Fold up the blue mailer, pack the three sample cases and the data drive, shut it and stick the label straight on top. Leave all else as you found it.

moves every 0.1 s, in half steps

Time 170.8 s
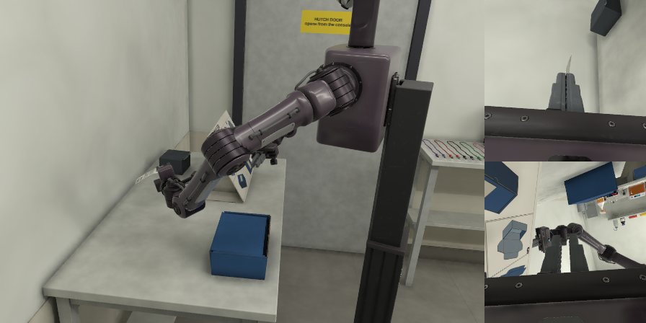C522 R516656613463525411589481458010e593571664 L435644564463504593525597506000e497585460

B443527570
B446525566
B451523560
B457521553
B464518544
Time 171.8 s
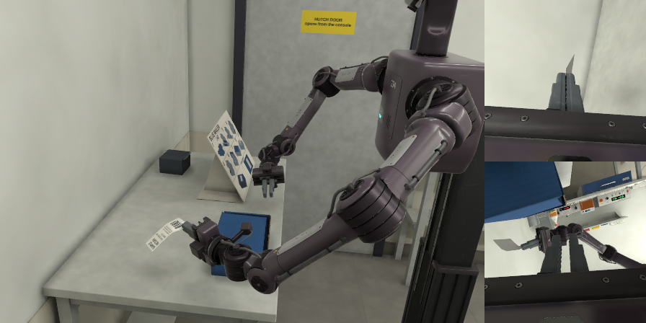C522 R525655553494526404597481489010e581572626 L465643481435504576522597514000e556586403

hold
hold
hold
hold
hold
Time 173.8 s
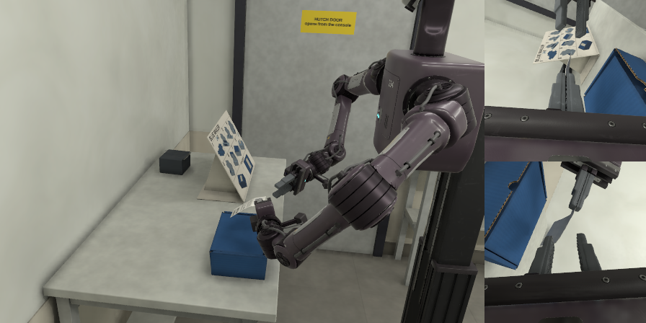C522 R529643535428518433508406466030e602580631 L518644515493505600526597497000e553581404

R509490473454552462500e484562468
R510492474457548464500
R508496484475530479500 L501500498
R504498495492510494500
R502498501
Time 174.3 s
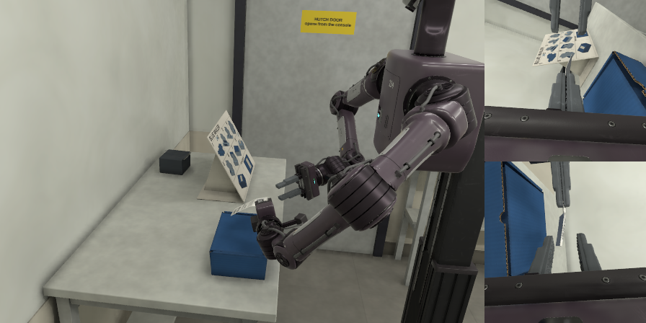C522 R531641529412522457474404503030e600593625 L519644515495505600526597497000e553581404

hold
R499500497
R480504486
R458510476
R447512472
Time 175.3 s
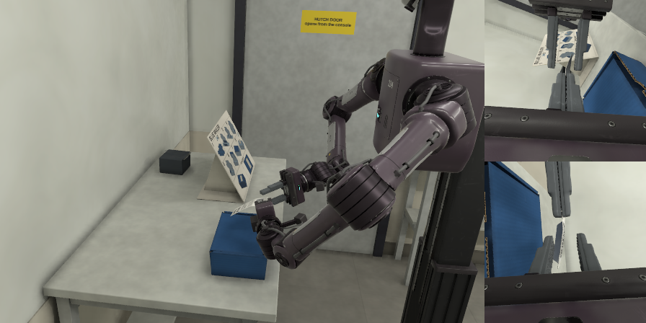C522 R519644523412522457474403503030e593597619 L519644515495505600526597497000e553581404

hold
hold
hold
hold
hold
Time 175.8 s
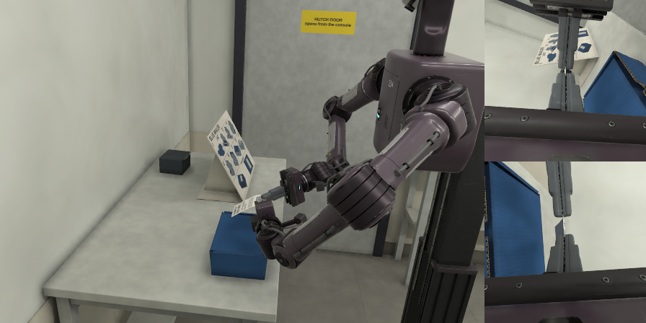C522 R519644523412522457474403503000e593597619 L519644515495505600526597497000e553581404

L504498500500500500516
hold
hold
hold
hold
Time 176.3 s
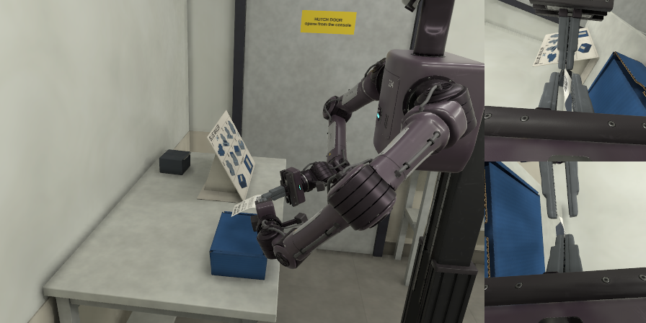C522 R519644523412522457474403503000e593597619 L519644515495504600526597497016e553581404

hold
L503500495
L503498475
L504496455
L505496444
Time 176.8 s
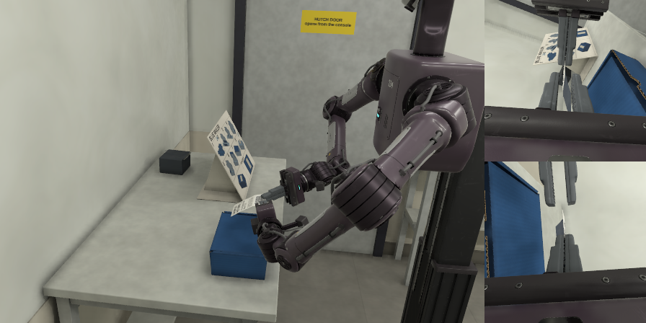C522 R519644523412522457474403503000e593597619 L519643510495505600526596497016e555579401

R501500498 L502496445498500495514
R496504500 L478496463489494468500
R488506503 L453498482479486441500e497462488
R482508505 L445502489474482430500
R482510505 L448508488472480429500
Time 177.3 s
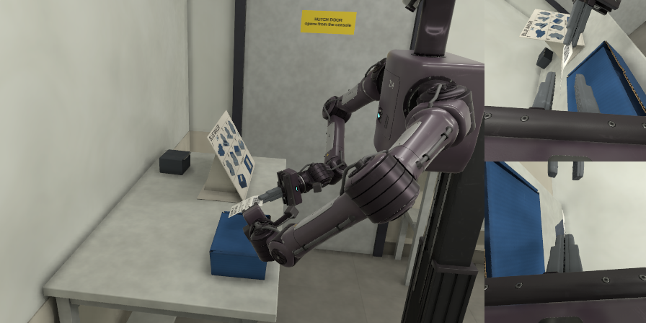C522 R516646524412522457474403503000e592597619 L511644501491521597560579489030e557571395

R486510502 L455510487471476431500
R488506501 L462512486469472430500
R493502501 L467512486468466433500e482468509
R500500500 L472512489464460441500e477470516
L477514489463454449500e476470517
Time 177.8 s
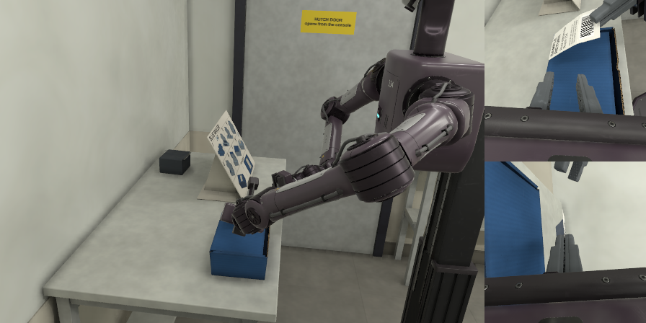C522 R512647524412522457474403503000e591598618 L500647497489552584596529495030e554563396

Re493496501 L481512489462452455500
L483510490461450461500
L483508490458450467500
L486510487458452473500
L486510487460450476500
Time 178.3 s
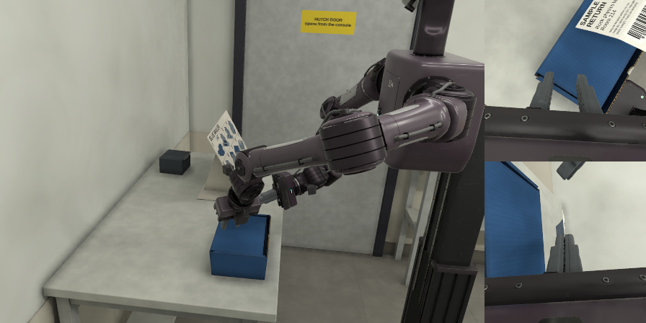C522 R513647524412522457474403503000e590597618 L494651494482587547591497541030e545556406

L489510486461448479500
L489510486464450483500
L495506493478468490500
hold
L504500497498500499500
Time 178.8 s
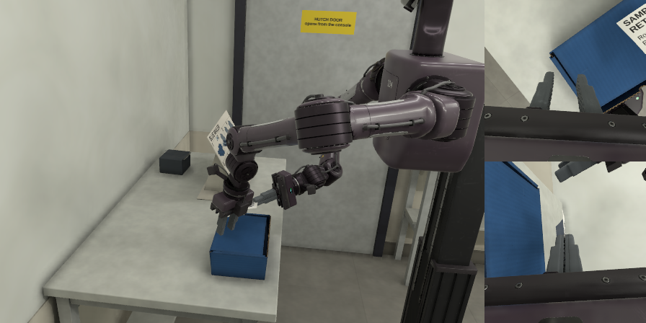C522 R513648524412522457474403503000e590597618 L491653491482597518571500570030e537554419

L504498497
hold
hold
hold
L503500499
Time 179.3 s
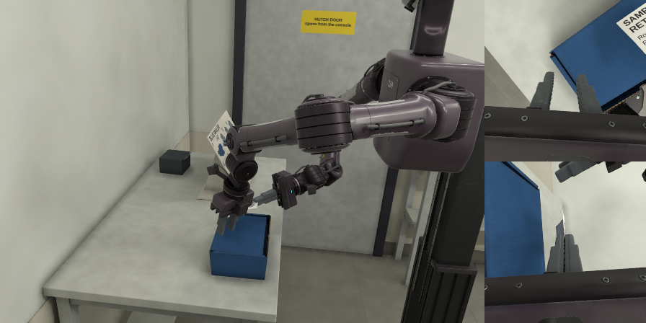C522 R513647524412522457474403503000e590597618 L491653491483597517572500570030e537554420

hold
L502500496
hold
L503500499
hold
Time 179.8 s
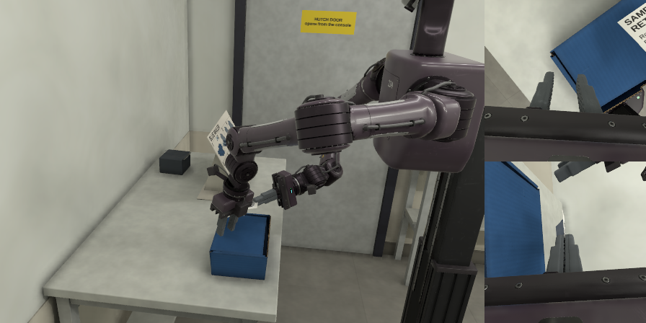C522 R513647524412522457474403503000e590597618 L491653491483597517572500570030e537554420

R502516501 L502500523e489498528
R504550502e497506496 L502502565e476502559
R505562504500498500500e499524479 L503504595e472512582
R503548504e501522480 L503506604e475516590
R506534501 L502506603500500500500e481516595
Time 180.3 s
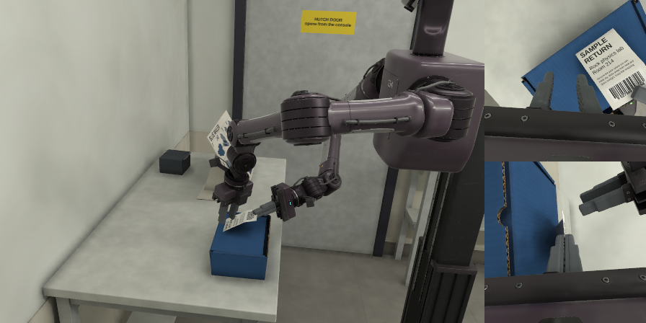C522 R513658525413522457474403503000e590601614 L492655509483597517572500570030e532556435

R510526498 L503508599
R511524496 L505528578
R511522496 L503564544
R506514496 L501572516
L501554503
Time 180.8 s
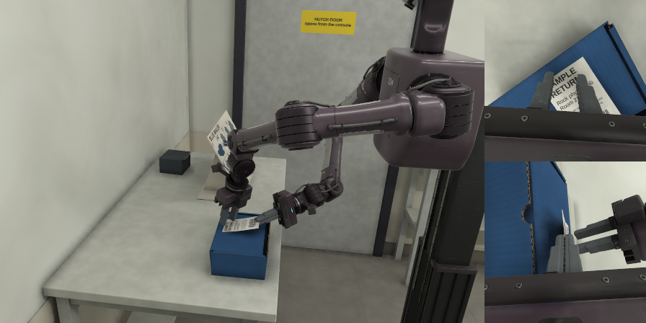C522 R515665524413522456474403503000e591604611 L492668527483597517572500570030e531565454

R504500497 L502528496
L502510496
R503498499500500500514
R503498499500500500508
hold
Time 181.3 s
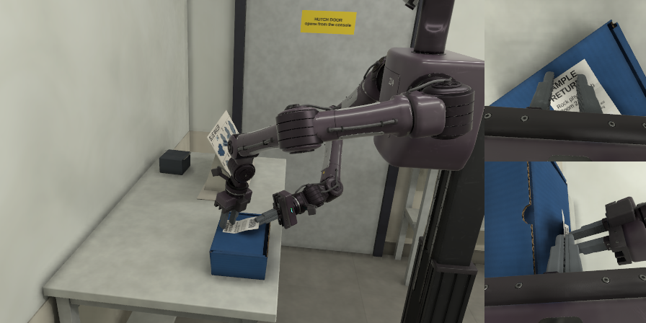C522 R514665524413522457474403503000e591604611 L492670527483597517572500570030e532567455

hold
hold
hold
R515496505
R539490516
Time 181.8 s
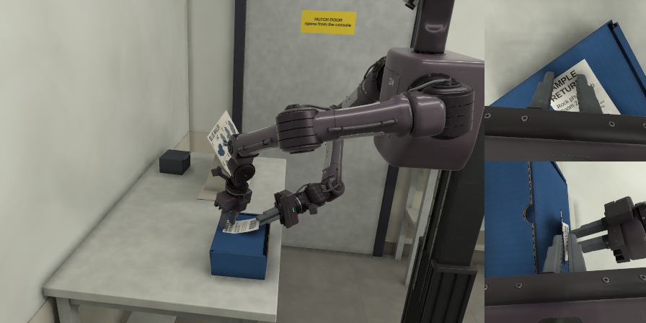C522 R516665525413522457474403503007e591604611 L492670527483597517572500570030e532567455

R548486530
R544482539
R537482542
R536482546e519472538
R532482549 L502496496e496494503
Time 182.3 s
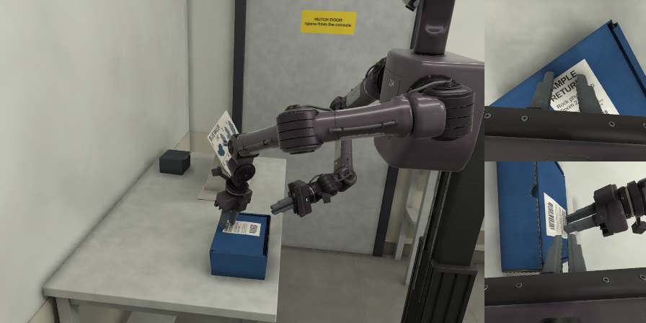C522 R529660537413522457474404503007e599597621 L492670527483597517572501570030e532568455

R530480548 L502480496
R532478549 L517476497
R537480547 L546488491
R528484534500500500540 L551508491
R514494513500500500540 L528522493
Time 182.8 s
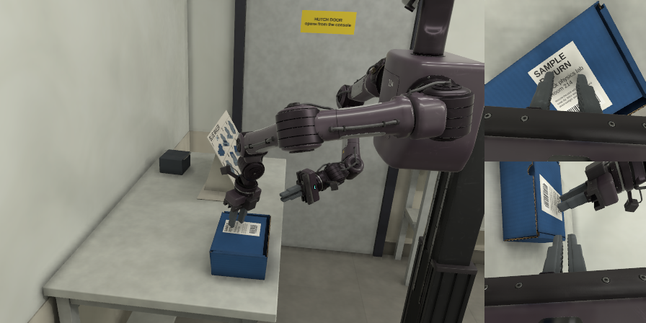C522 R536655549413522457474404503007e606587629 L500668526483597517572500570030e531566451

R502500501500500500540 L506524496
R498500499500500500540
R499500497500500500534 L500498500
R501500498 L501482498
L516474499
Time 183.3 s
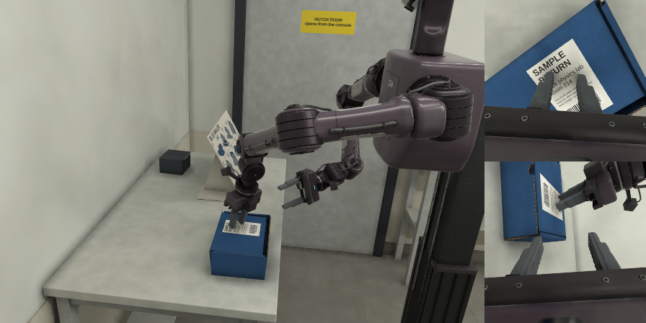C522 R536656549413522457474404503060e606587629 L500668526483597517572500570030e531566451

L543486494e498490490
L546508491
L525524494
L508524497
hold
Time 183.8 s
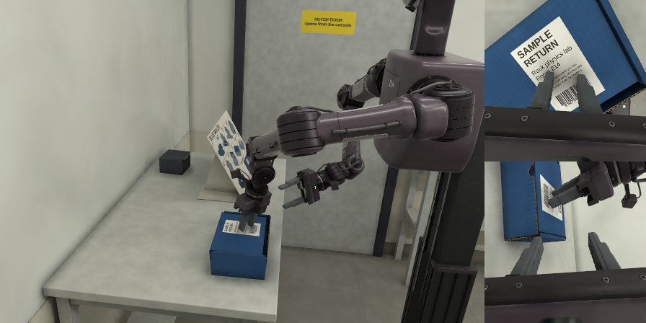C522 R537655549413522457474404503060e607587629 L507670525483597517572500570030e531567449

L500498500
L500482500
L515476496
L546488491
L550506493e501504494
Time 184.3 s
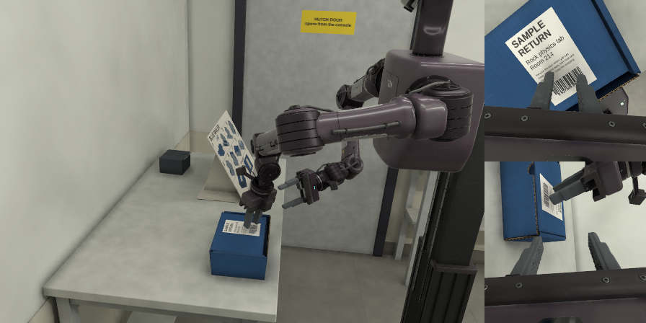C522 R536656549413522457474404503060e607587629 L511667525483597517572500570030e531566446

R504498497 L527522495e502512505
L505522498e502512505
L501512498e501506503
L499488497e499494497
L500456496e497478488
